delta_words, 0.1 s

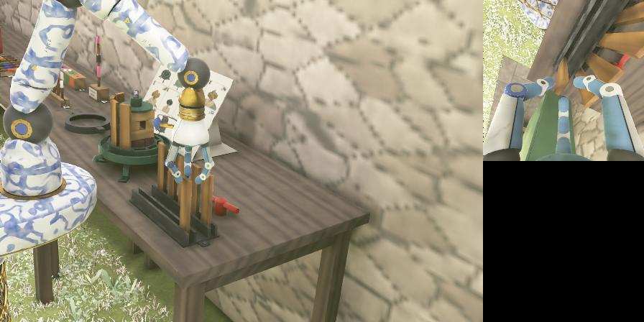R -84 586 1285, -1 100 0, 79 1 61, 36, tips 0 -25 147, 23 14 147, -23 14 147. Base. Camera 764, 3 39 92, 100 -8 0

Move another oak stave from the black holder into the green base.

R down 14 away 1 ccw 1 close 21t500512500i490494500m510494500 B500500500
